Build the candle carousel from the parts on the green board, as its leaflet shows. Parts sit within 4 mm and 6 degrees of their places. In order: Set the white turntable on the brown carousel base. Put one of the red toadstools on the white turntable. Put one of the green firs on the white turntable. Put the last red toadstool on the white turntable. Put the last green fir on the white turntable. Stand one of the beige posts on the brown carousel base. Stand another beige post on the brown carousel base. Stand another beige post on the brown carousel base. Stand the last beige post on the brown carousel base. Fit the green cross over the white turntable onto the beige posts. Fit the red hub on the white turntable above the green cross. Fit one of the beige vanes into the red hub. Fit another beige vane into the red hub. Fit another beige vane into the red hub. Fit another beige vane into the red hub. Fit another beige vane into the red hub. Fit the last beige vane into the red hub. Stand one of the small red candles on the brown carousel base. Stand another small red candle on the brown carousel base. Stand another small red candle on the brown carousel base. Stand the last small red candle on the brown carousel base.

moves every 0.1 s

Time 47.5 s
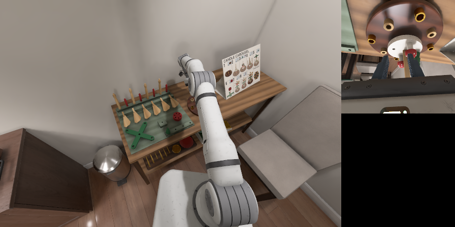C552 R546666423544581462565500576040e532591358

R474498474500499501500
R473499470501499501500
R471500467501498502500
R469501465501498502500
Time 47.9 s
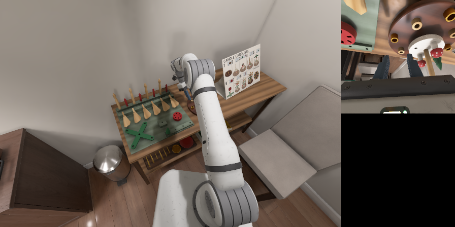C552 R535666410544583464563500578037e526575352

R466502462501498502500
R463502458502498503500
R461502455502498503500
R461501454502497503500
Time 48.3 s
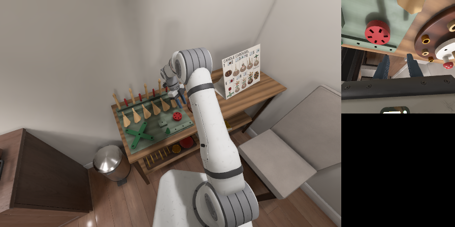C552 R519667392542585468560500580037e518561343

R461502454502497503500
R461503454502498503500
R462503454502498503500
R462503456502497504500
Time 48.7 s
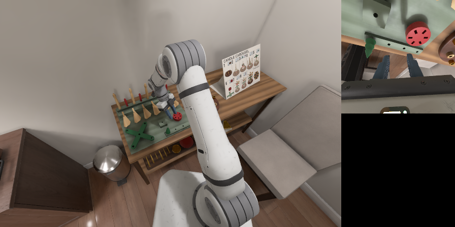C552 R503669373540588473556500583037e510551332

R468503462502497503500
R475504469502498503500
R484506478
R492506486
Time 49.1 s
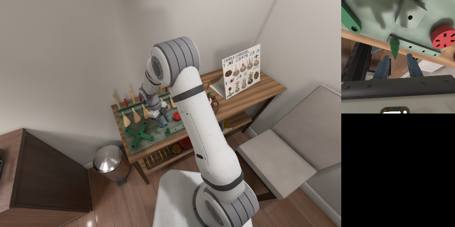C552 R494671361538590477554499584037e504547325

R498506493
R500505497
hold
R500500499500499500500
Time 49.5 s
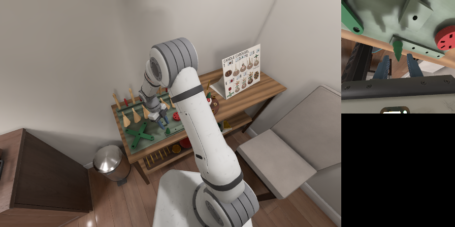C552 R494672359538590476554500584037e503547325

hold
hold
R503507499
R506514497
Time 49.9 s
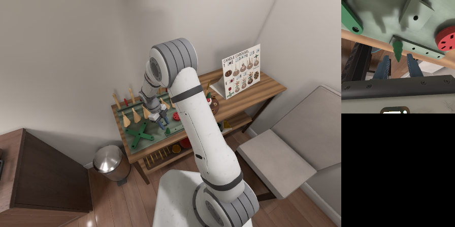C552 R494674359538590477554499584037e503548325

R509520495
R510522494
R508519495
R505513496500500501496
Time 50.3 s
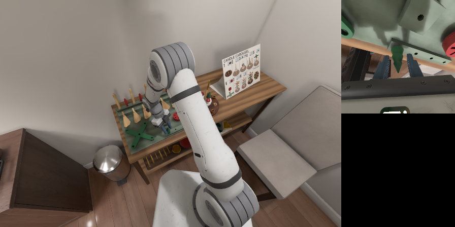C552 R498682357538590476553500585037e502551328

R503507498
R502504499
hold
hold
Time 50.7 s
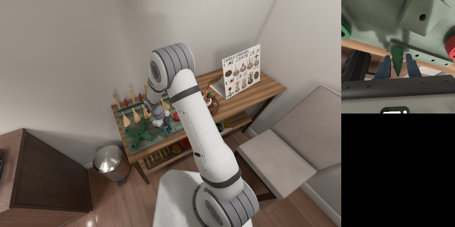C552 R499684357537590476553500585033e502552329

R500500500500500500488
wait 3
R500500500500500500496
hold
hold
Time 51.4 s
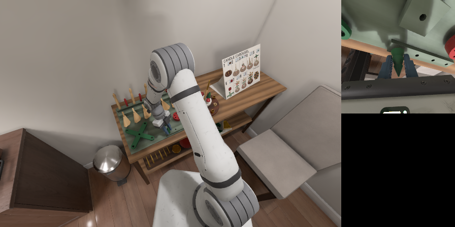C552 R499684357537590476553500585024e502552329

R500491500
R500482500
R503477502501499500500
R507477506500497500500
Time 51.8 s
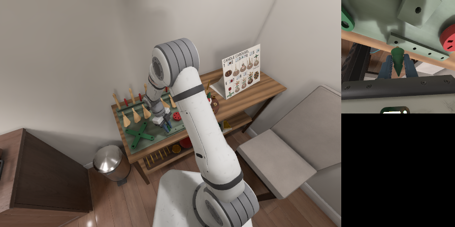C552 R499677357537590477553500585024e504548327

R519482518500490500500
R531488531500484500500
R541492541500479500500
R545494547500476499500
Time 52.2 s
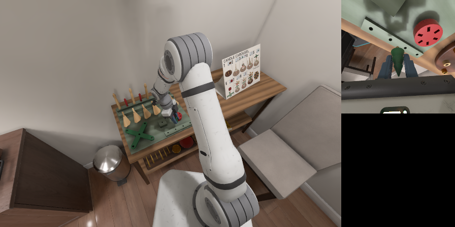C552 R513672371541590486530501595024e511545327

R546495549501475499500
R546495549501474500500
R546496549500474500500
R546496549500475500500
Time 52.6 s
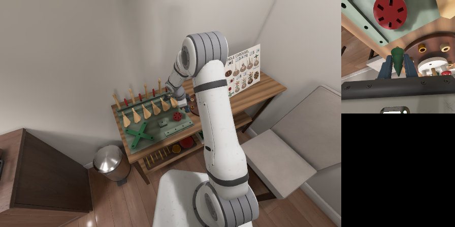C552 R532670392543590502494501600024e522546333

R546497549501475500500
R545497548501475500500
R539497542501478499500
R532498535501481499500
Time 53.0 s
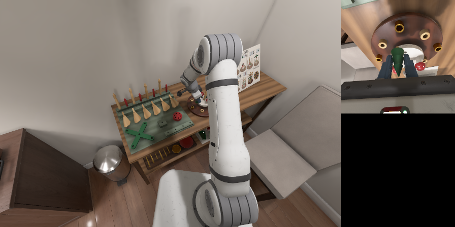C552 R549669410541590516462501592024e533549337

R522501525501487500500
R515503516501492500500
R507504508501496500500
R502504503501498500500
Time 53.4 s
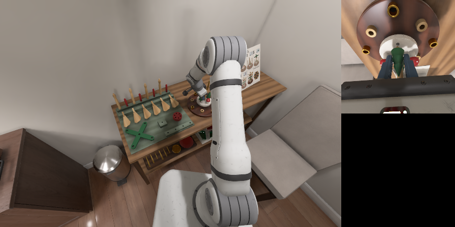C552 R555670416539590521452500588024e538551339

hold
R500501500
hold
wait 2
R500502500
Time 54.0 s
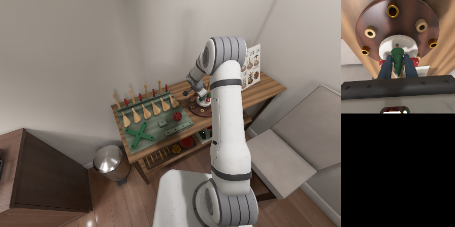C552 R555671417538590521452500588024e538551340

R501504500
R501505500
R500505500
R500505500
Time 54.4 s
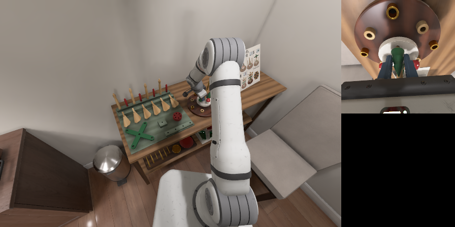C552 R555673417538590521452500588024e538553341

R500505500
R500504500
R500504499
hold
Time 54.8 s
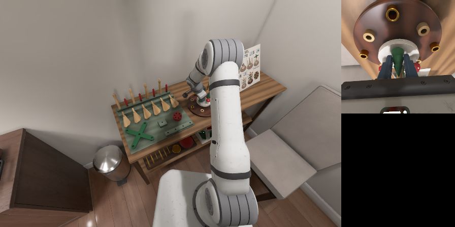C552 R555675417538590522452500588024e538554342

R500500500
hold
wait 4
R500500500500500500510
R500500500500500500509
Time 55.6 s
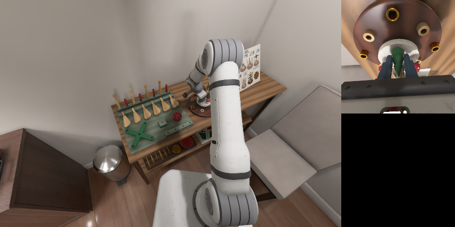C552 R555675417538590521452500588024e538554341

hold
hold
R500499500500500500505
R498494498
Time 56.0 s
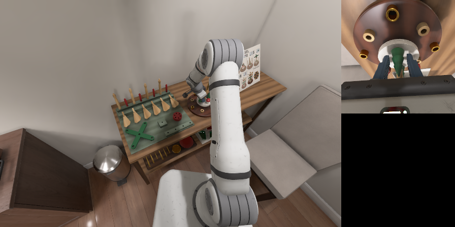C552 R555674417538590521452500588038e538554341

R494486496
R489477495
R485470494499499500494
R476471499498496500500
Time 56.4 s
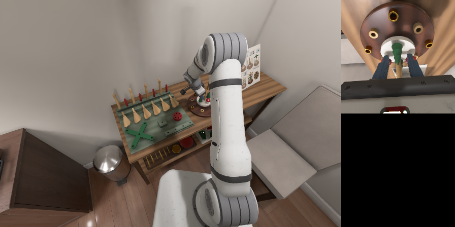C552 R550664415538590521451500587038e536548337

R464476507496491501500
R453481515495486502500
R446483520495483503500
R443484523495482504500
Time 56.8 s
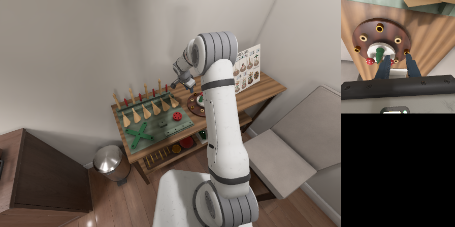C552 R530656421531593522434504575032e529547335

R442485524495481504500
R442486524495480504500
R442486522496480504500
R441486522497479504500
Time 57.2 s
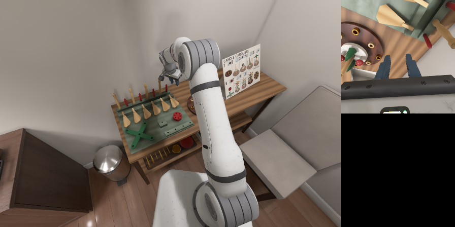C552 R505650431519596522415505553032e520553338

R441487522498478503500
R447492519499480503500
R456496516499483503500
R470501512500487503500
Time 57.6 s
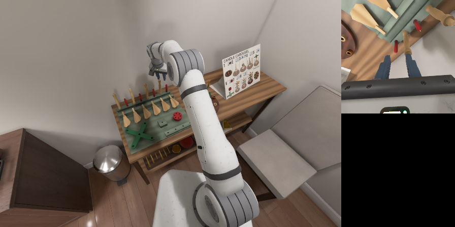C552 R484647438509597524404502527032e512562341

R482505509500492502500
R491506505500496501500
R496505502
R499502501501500501500
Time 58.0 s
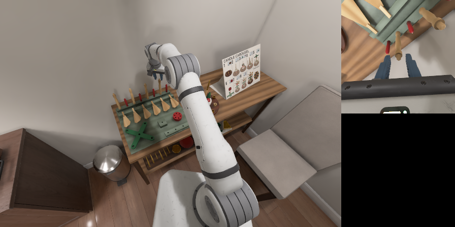C552 R480649440506597524402501522032e510566343

R501501500
hold
hold
R500508502
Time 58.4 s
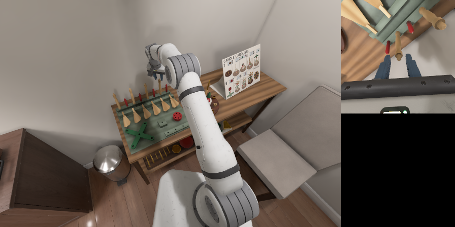C552 R480650440506597525402500522032e510566343

R500518505
R501529508
R502533509
R502528506
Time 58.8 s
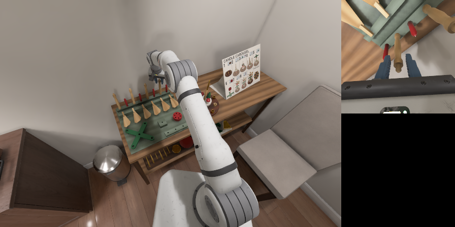C552 R481662443506597525402500522032e510573347

R502519504500500500493
R501510503
R501506502
hold
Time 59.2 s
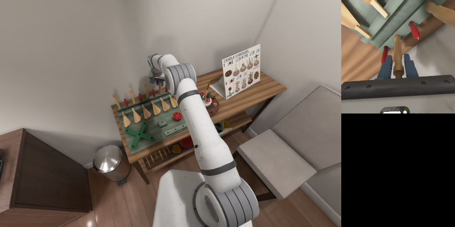C552 R481666444506597525402500522025e510578349

hold
R500500499500500500485
hold
hold
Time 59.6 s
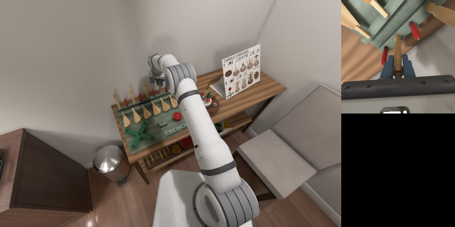C552 R481666444506597525402500522018e510578349

R500500500
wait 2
R500492500
R500484500
R500476500
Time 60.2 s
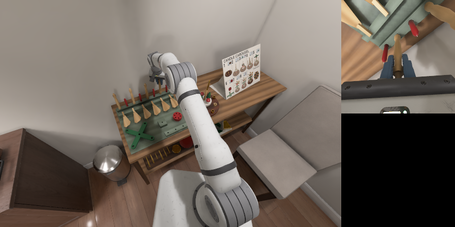C552 R481662444506597524402500522018e510576348

R503474499500501500500
R514478496499505500500
R527484494498509500500
R542489491497514500500
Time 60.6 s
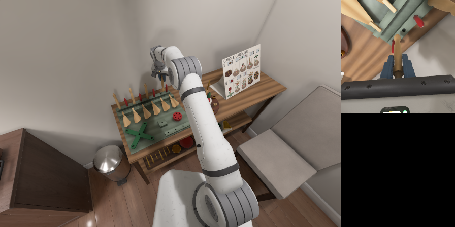C552 R489654443508597522405501531018e513570346

R553492491498517500500
R560494493499519500500
R562494496500519500500
R561495499501518500500
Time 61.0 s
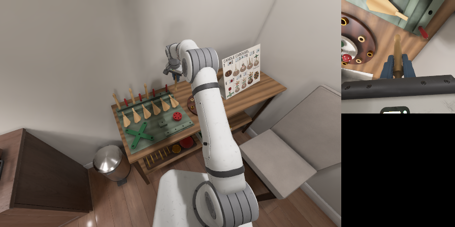C552 R511652441512597519415501553018e524562345

R561494500503518500500
R561495499503518499500
R561495497503517499500
R561496496502517500500
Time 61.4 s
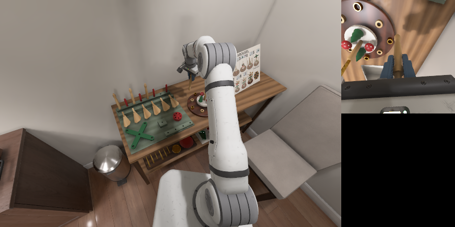C552 R540650440518597519433498575018e535557344

R561495494502517501500
R560496492503516502500
R558497490503514503500
R556498486502513503500
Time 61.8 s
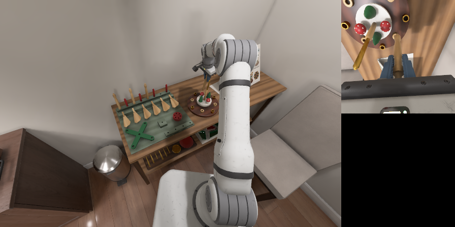C552 R565648437518597518452493587018e547554342

R552501480501512503500
R542507471499512501500
R530512465497511499500
R518515464495509497500
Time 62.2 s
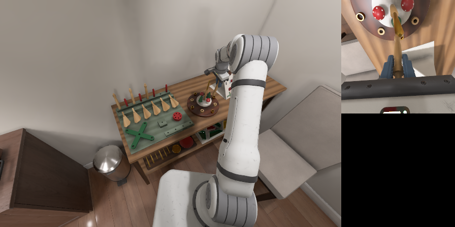C552 R581652424520597513467494594018e556550338

R509515467495507496500
R504512476496505497500
R501510485497503498500
R500507493
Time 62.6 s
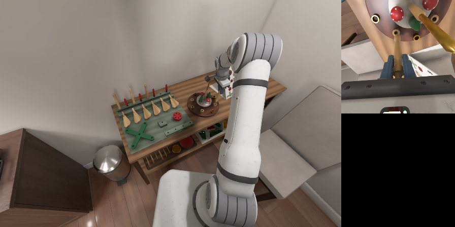C552 R583657416525597507473500596018e556548336

R500505497
hold
hold
hold
R500501500
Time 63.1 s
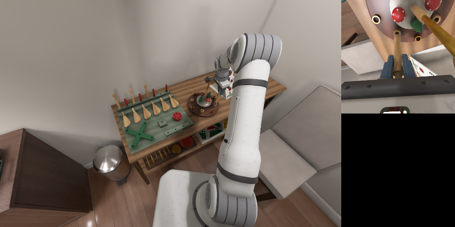C552 R583658415525597506473500596018e556548336

R500503499
R500505499
R500505500
R500505500
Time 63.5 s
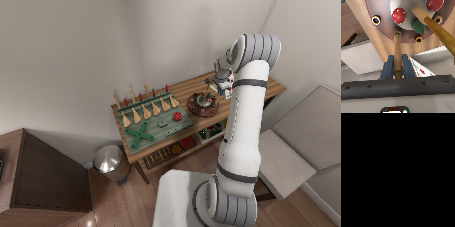C552 R583660415525597506473500596018e556549337

R500505500
R500505500
R500505500
R500505500
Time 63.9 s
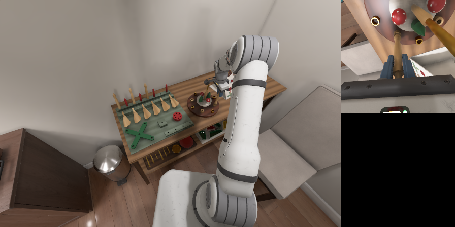C552 R583662415525597506473500596018e556550338

R500505500
R500504500
hold
hold
R500501499500500500510
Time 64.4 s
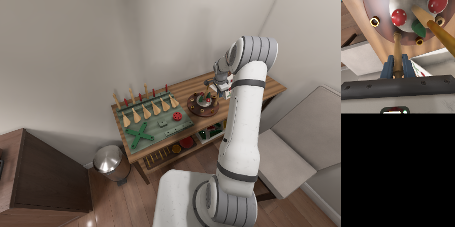C552 R583663415525597507473500596018e556551338

R500501499500500500508
hold
hold
R499495500500500500506
